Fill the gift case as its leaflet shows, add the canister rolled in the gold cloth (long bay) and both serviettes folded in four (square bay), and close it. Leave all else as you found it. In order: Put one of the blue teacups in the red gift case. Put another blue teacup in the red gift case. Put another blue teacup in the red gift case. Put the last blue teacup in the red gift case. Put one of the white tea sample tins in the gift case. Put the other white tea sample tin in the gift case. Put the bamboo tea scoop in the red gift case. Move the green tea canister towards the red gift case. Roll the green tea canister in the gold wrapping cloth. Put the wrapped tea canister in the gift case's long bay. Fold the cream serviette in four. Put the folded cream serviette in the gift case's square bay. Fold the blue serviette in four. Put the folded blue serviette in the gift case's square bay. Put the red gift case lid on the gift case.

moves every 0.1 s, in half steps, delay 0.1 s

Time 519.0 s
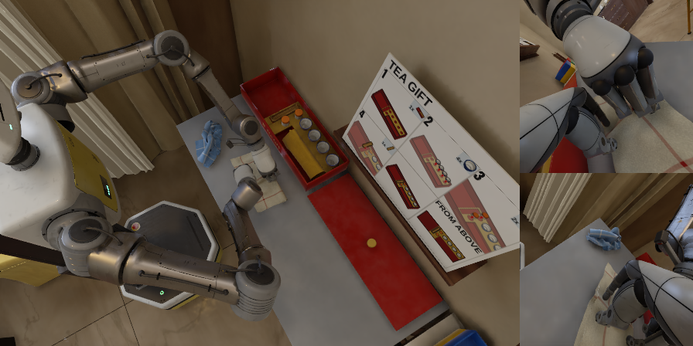C566 R471784362518598511460497592012t515530635i517567636m507548580r489544572e485690261 L492784371520598505461503592013t515471635i517431635m507453581r489456571e419683434

Rt501511497i501491497m500499499r500500498 Lt502478494i503518495m500500496r500500497
Rt501517495i502486495m500500496r500500497 Lt501486496i502511497m500500497r500500497
R496500500t502520494i503483494r500500497 L496500503t499496499i500503499m500500497r500500497
Rt500511497i501491497m500500497r500500497 L496502503t500493498i501506498m500500497r500500497
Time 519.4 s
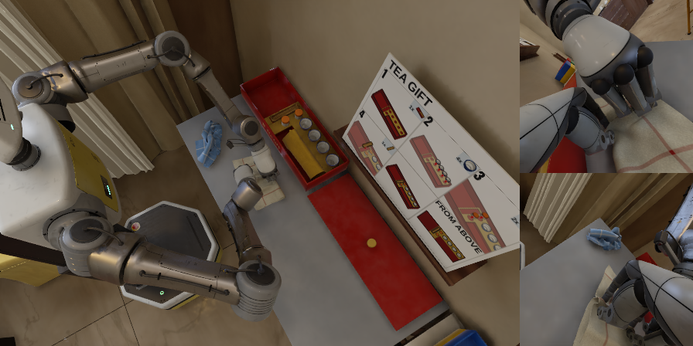C566 R471785362518598511460497591000t517540632i518558633m507547578r489544570e485691260 L492785371520598505461503592000t517458631i519442632m507452576r489456568e419683434

R497500501t499503499i500498500m500500497r500500497 L497502501t500491497i501509497m500500497r500499497
R499502502t499501500i500500501m500500497r500500497 L497504501t500489496i502511496m500500497r500499497
Rt499500500m500500497r500500497 Lt500489496m500500497r500499497
Rt499500500m500500497r500501497 Lt500490497i501509497m500500497r500499497
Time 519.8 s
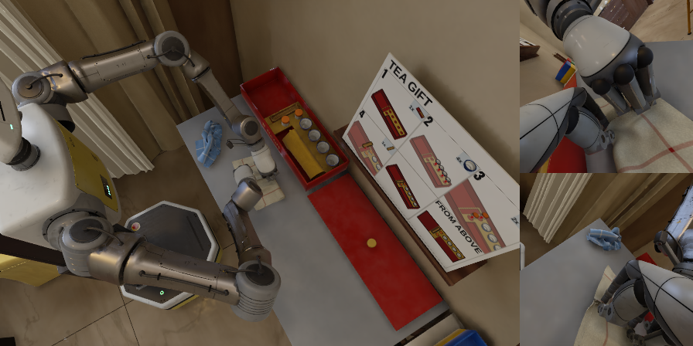C566 R471785362518598512460496591000t517541633i518558633m507548574r489544566e485691260 L492785371521598505461504592000t517458632i518442633m507452573r489455564e419684434

R497502501 Lt500492498i501508498m500500497
Ri500501500m499500500r500501500 Lt500493498i501507498m500499497r500499498
Rm500500501 L497506501t500495499i501505499r500499499
Rt499499501i499502501m500500502r500500502 Lt499497500i500503500
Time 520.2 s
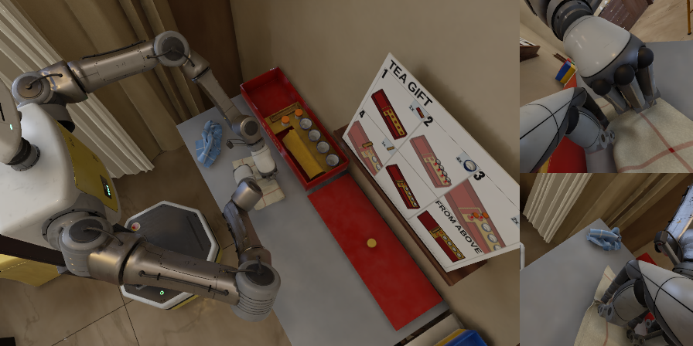C566 R471785362518598512460496591000t517541633i518558634m507548571r489545563e485691260 L491785371521598505461504592000t517458632i518442633m507452569r489454561e419683434

Rt499498501i499502501m500500503r500499502 Lt499499500i500501500
Rt499497501r500499503 Lt500501500i499500500m500501502r500501502
R500504500t499498501m500499503 Lt499501501i500499500m500501504r500501503
Ri500501500r500500502 Lt499502501m500501505r500501504
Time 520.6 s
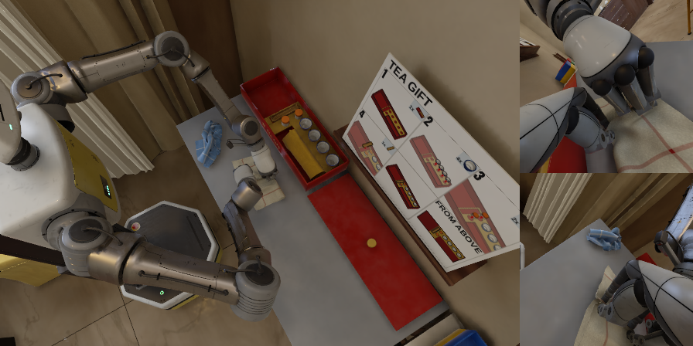C566 R471785362518598512460496591000t517540633i517560635m507548575r489544566e485691260 L491785371521598505461504592000t517458632i518441634m507452569r489454561e419683434

Rm500500502r500500502 Li500498501m500501504r500501504
R498502499t499497501m500500502 L497506501t499503501m500500504r500501504
Rr500500502 Lm500500503r500501503
R499504502 Lt499504502i499498501m500500503r500501503
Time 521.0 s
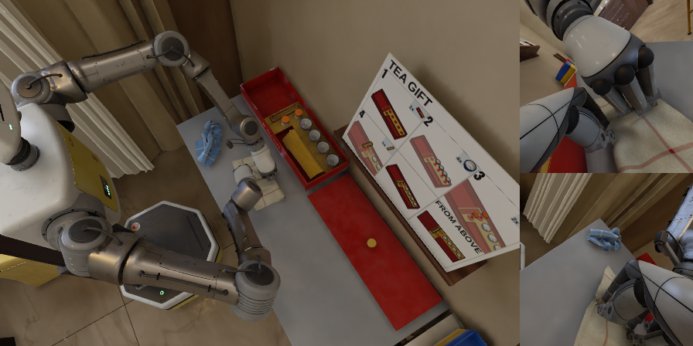C566 R471784362518598512460496591000t517540633i517561635m507547577r489544569e485691260 L491785371521598505461504592000t517458633i518441635m507453575r489456566e419683434

Rm500500501
L496504503t499504501m499500502
Lt499503501r500500501
R498502499
Lm500500501r500500501
hold
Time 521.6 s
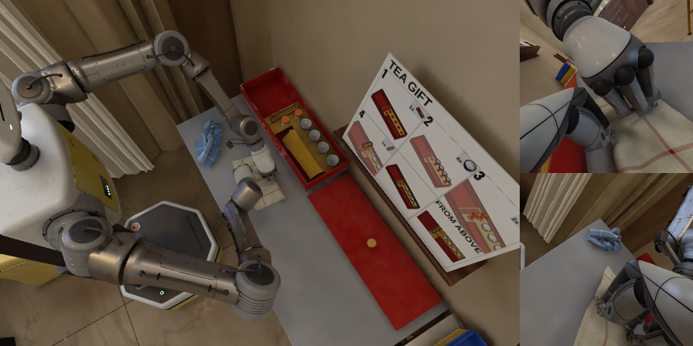C566 R471784362518598512460496591000t517540634i517561635m507547579r489544570e485691260 L491784371521598505461504592000t517458633i517439635m507453578r489456570e418683434

Rt500499500i500499500 Lt499501500i500502499
Rt500505498i501493498m500500499r500500499 Lt500495499i501508498m500500499r500500499
Rt501512496i502486495m500500497r500500497 Lt501489496i503514495m500500497r500500497
Rt501516494i503483493 L497502501t501484494i503518493
R497500501t501516494m500500497r500500497 Lt501483493i503518492m500500497r500500497
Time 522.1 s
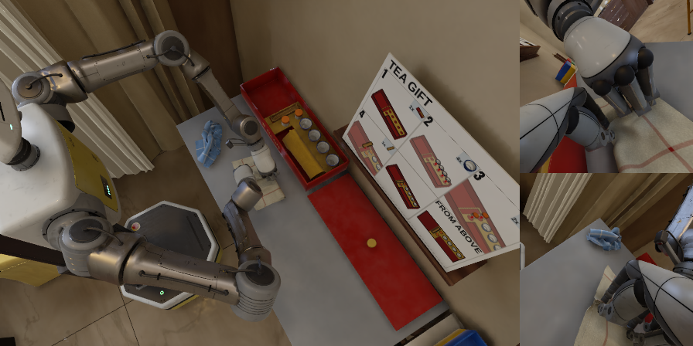C566 R471785362518598512460496591000t517541633i518558634m507547577r489544568e485691260 L491784371521598505461504592000t517457633i518441635m507453576r489456568e418683434

Rt501516494m500500497r500500497 Lt501483493m500500497r500500497
Rt501516494m500500497 Lt501483493m500500497r500499497
Rt501516494m500500497r500501497 L497504501t501483494m500500497r500499497
R498502499t501516494m500500497r500501497 Lt501483494m500500497r500499497
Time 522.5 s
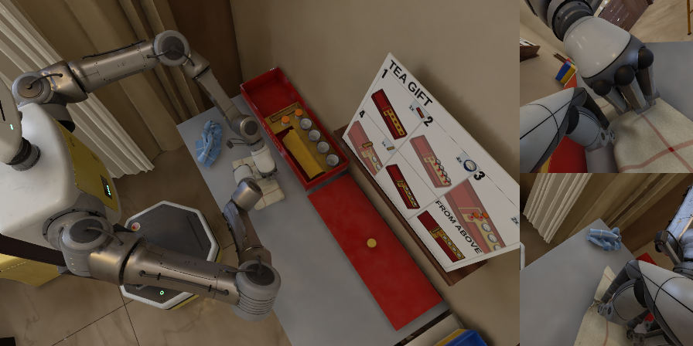C566 R471785362518598512460496591000t517542633i518558634m507547573r489544564e485691260 L491784371520598505461504592000t517457633i518441635m507453573r489456564e418683434

Rt501516494m500500497r500501497 L497502501t501483494m500500497r500499497
Rt501516494m500500497r500501498 Lt501483493m500500497
Rt501516494m500501497 Lt501483493m500499497r500499499
Rt501516494r500501499 Lt501483493r500499499
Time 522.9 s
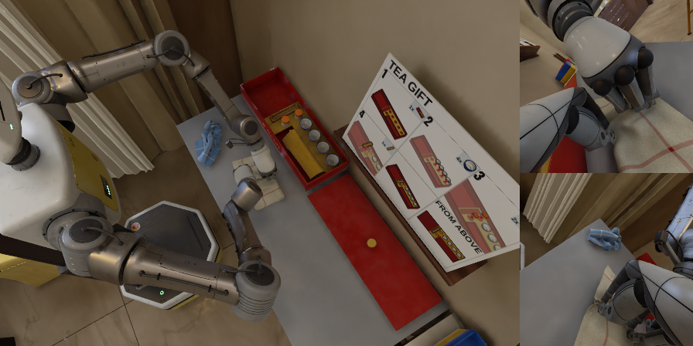C566 R471785362518598512460496591000t517542633i518558634m507547569r489546561e485691260 L491784371520598505461504592000t517457633i518441635m507452569r489455561e419683434

Rt501516494 Lt501483493
Rt501516494 Lt501483493
R497500501t501516494 Lt501483493
R497496501t501516494 L497498501t501483493
R497492501t501516494 L497492501t501483494
R498484499t501513496i502487495 L497484501t501483494
R498478499t500507498i501493498 L497478501t501489496i502512495
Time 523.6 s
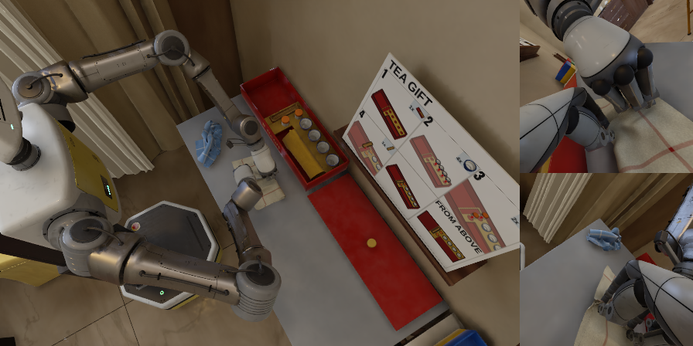C566 R471784362518598512460496591000t517542633i518558634m507548568r489546560e485690260 L491784371520598505461504592000t517457633i518441635m507451568r489454560e419683434

R497476501t500505498i501494498 L497478501t500494498i501508497
R497478501t500506498 L497478501t500494498
R497478501t500506498 L497478501t500494498
R498478499t500506498 L497478501t500494498
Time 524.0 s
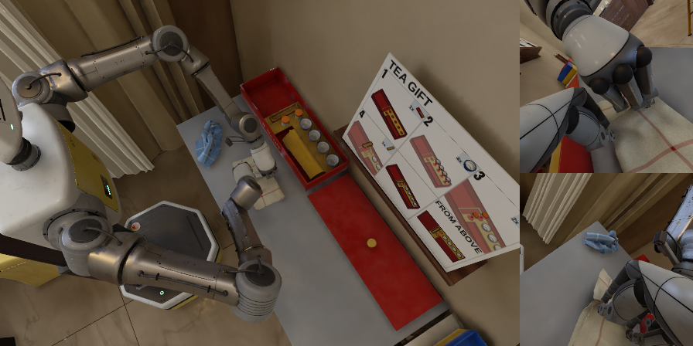C566 R471779362518598512460496591000t517541633i518558634m507548568r489546560e485687260 L491780371520598505461504592000t517457633i518441635m507451568r489454560e419679435

R497482501t500506498 L497482501t500494498
R497488501t500506498 L497486501t500494498
R497492501t500506498 Lt500494498
Rt500506498 L497496501t500494498
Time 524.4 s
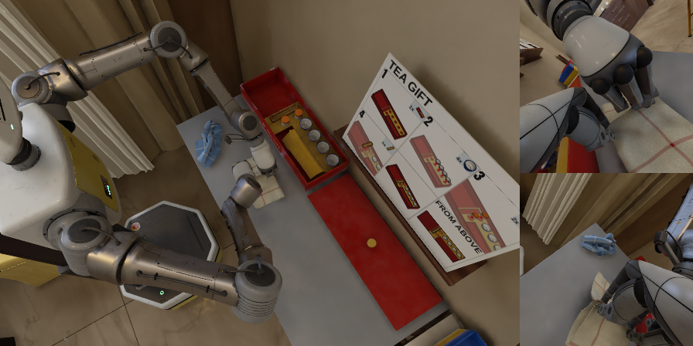C566 R471776362518598512460496591000t517541633i518558634m507548568r489546560e486683259 L491776371520598505461504592000t517457633i518441635m507451568r489454560e419675435

Rt500506498 Lt500494498
Rt500506498 Lt500494498
Rt500506498 L496496503t500494498
R497490501t500506498 L496488503t500494498
R497478501t500506498 L497478501t500494498
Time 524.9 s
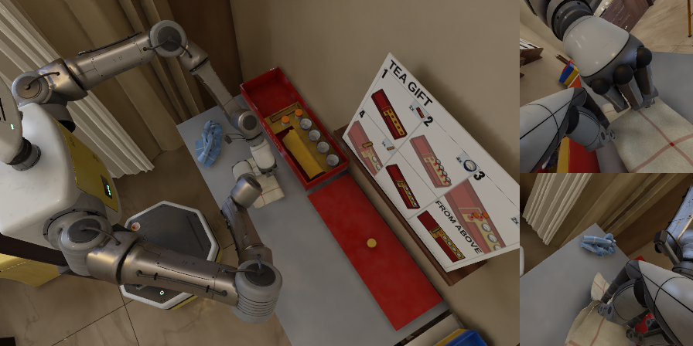C566 R471776362518598512460496591000t517541633i518558634m507548568r489546560e486683259 L491776371520598505461504592000t517457633i518441635m507451568r489454560e419675435

R497466501t500506498 L497468501500498500500t500494498
R497458501498498499500t500506498 L496458503t500494498
R497454501t500506498 L496452503501498498500t500494498
R496454503499498502500t500506498 L496452503t500494498
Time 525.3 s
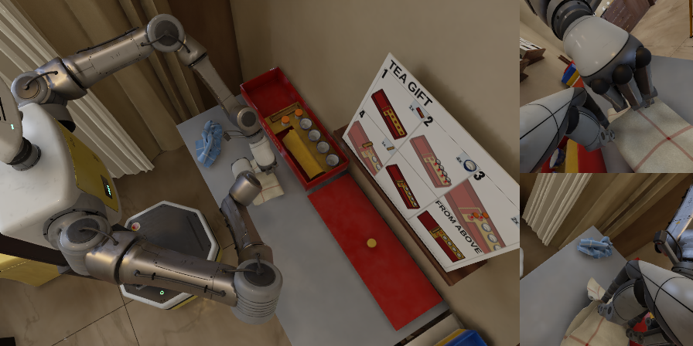C566 R471768362518598512459497591000t517541633i518558634m507548568r489546560e486674259 L491768371521598505460504592000t517457633i518441635m507451568r489454560e418666436

R498454503t500506498 L498454503500498500500t500494498
R497454501500498500500t500506498 L498454503t500494498
R497454501t500506498 L498454503t500494498
R496454503t500506498 L496452503500498500500t500494498
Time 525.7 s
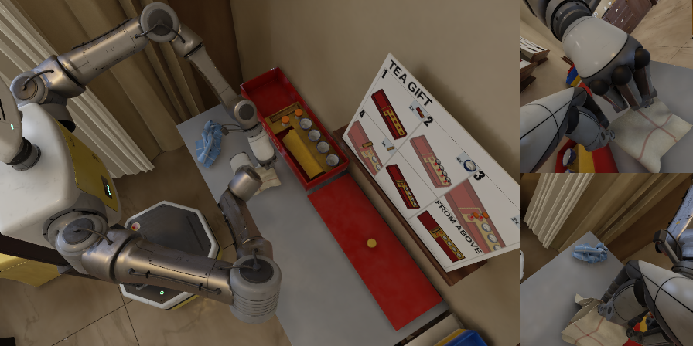C566 R471760362517598512458496591000t517541633i518558634m507548568r489546560e486667260 L491760372521598505459504591000t517457633i518441635m507451568r489454560e417660436

R496454503498498499500t500506498 L496452503t500494498
R496454503t500506498 L496456503t500494498
R496462503t500506498 L496464503500498500500t500494498
R497474501t500506498 L496472503t500494498
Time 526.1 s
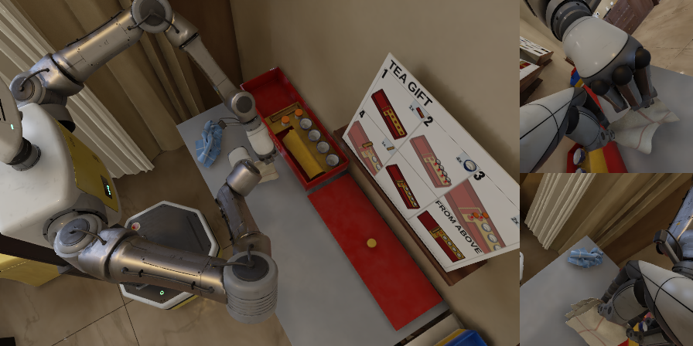C566 R471750363518598512457497590000t517541633i518558634m507548568r489546560e485656260 L491750372521598506459504591000t517457633i518441635m507451568r489454560e416651436

R497486501t500506498 L497484501t500494498
Rt500506498 Lt500494498
R497500501t500506498 Lt500494498
Rt500506498 Lt500494498
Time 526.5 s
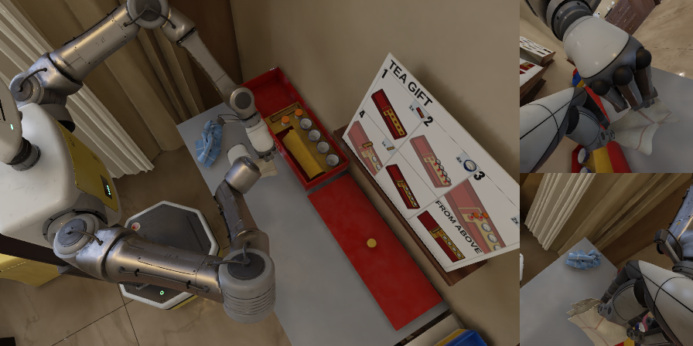C566 R471747363518598512457497590000t517541633i518558634m507548568r489546560e484653260 L491746372521598506458503591000t517457633i518441635m507451568r489454560e415647436

R497498501500498500500t500506498 Lt500494498
Rt500506498 Lt500494498
R496498500500500500500t500506498 Lt500494498
Rt500506498 Lt500494498
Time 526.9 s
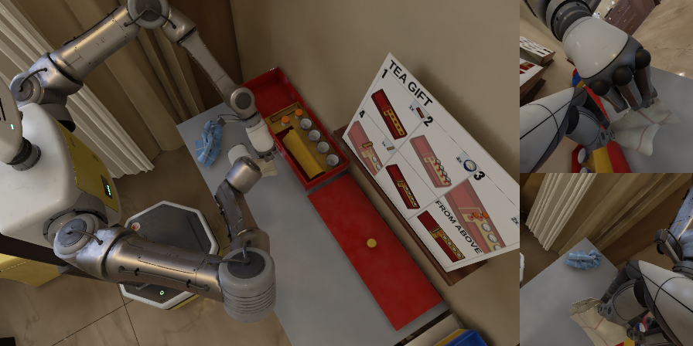C566 R472747363517598512456497590000t517541633i518558634m507548568r489546560e484652261 L491746372521598506458503591000t517457633i518441635m507451568r489454560e415647436

Rt500506498 Lt500494498
Rt500506498 Lt500494498
Rt500506498 Lt500494498
Rt500506498 Lt500494498
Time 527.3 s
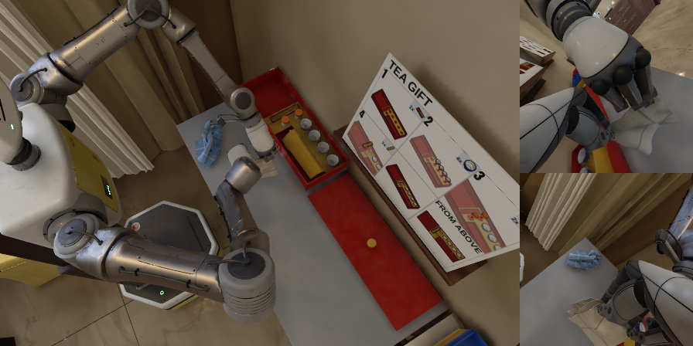C566 R471747363517598512457497590000t517541633i518558634m507548568r489546560e484652260 L491747372521598506458503591000t517457633i518441635m507451568r489454560e415647436

Rt500506498 Lt500494498
Rt500506498 Lt500494498
Rt500506498 Lt500494498
Rt500506498 Lt500494498
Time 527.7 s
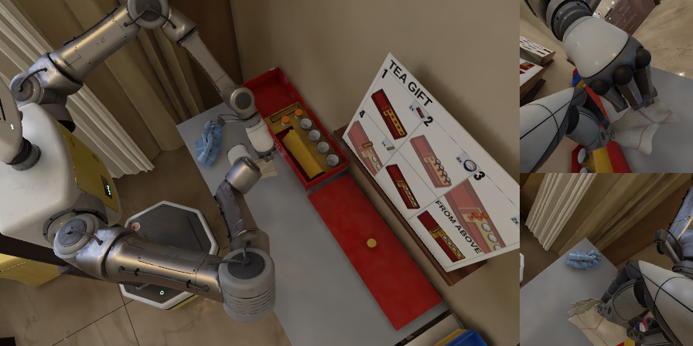C566 R471747363517598512457497590000t517541633i518558634m507548568r489546560e484652260 L491747372521598506458503591000t517457633i518441635m507451568r489454560e415647436

Rt500506498 Lt500494498
Rt500506498 Lt500494498
Rt500506498 Lt500494498
Rt500506498 Lt500494498
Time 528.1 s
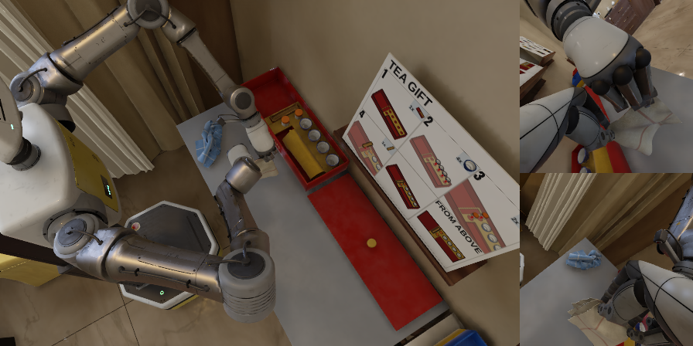C566 R471747363517598512457497590000t517541633i518558634m507548568r489546560e484652260 L491747372521598506458503591000t517457633i518441635m507451568r489454560e415647436

Rt500506498 Lt500494498
R496496507t500506498 L497494505t500494498
R495490513500498500500t500506498 L495490513500498500500t500494498
R494482522501496498500t500506498 L493482524t500494498
R492474530t500506498 L492476535501496498500t500494498
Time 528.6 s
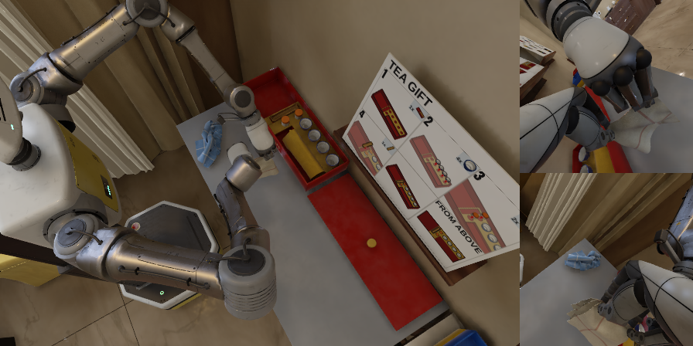C566 R471745364517598512456497590000t517541633i518558634m507548568r489546560e485651262 L491745374521598506457503590000t517457633i518441635m507451568r489454560e414647436

R491472536501496498500t500506498 L492472539502496497500t500494498
R491470536502496497500t500506498 L490470538501496498500t500494498
R492472535502496497500t500506498 L490470538501494498500t500494498
R492472535501496498500t500506498 L490472538t500494498
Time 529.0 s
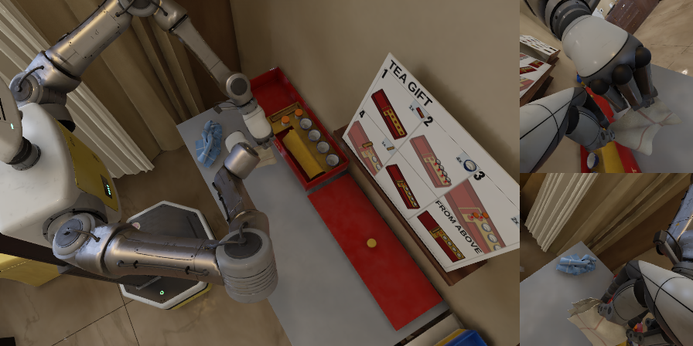C566 R470739373519597514453497588000t517541633i518558634m507548568r489546560e485645270 L489739383522597508454504589000t517457633i518441635m507451568r489454560e408641441

R492474530501496498500t500506498 L493476533501496498500t500494498
R493480524501496498500t500506498e495472534 L494480527t500494498
R495488513t500506498e495480525 L495488513t500494498
R497494505t500506498e498490515 L497494505t500494498
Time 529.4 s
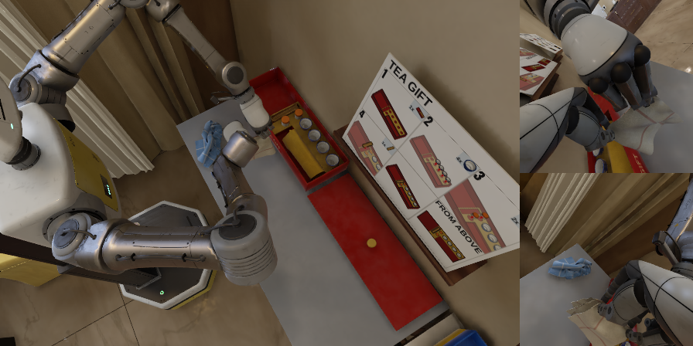C566 R470735378519597515450497587000t517541633i518558634m507548568r489546560e484641275 L489735389523597509452504588000t517457633i518441635m507451568r489454560e405638444

Rt500506498e501498507 Lt500494498
Rt500506498 Lt500494498
Rt500506498 Lt500494498
Rt500506498 Lt500494498 B501501500
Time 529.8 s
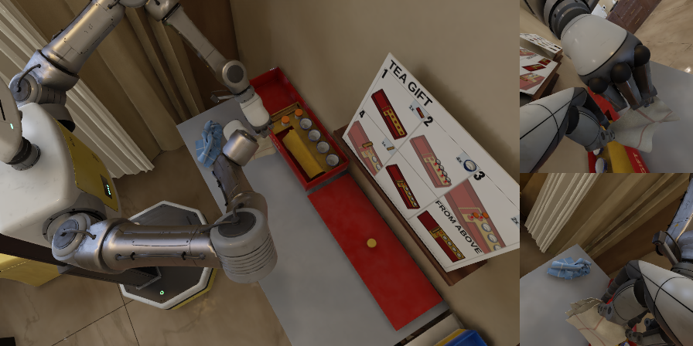C566 R470735378519597515451497587000t517541633i518558634m507548568r489546560e484640276 L489735389523597509452503588000t517457633i518441635m507451568r489454560e405638444

Rt500506498 Lt500494498 B505508500
Rt500506498 Lt500494498 B512520500
Rt500506498 Lt500494498 B520532500
Rt500506498 Lt500494498 B526540500
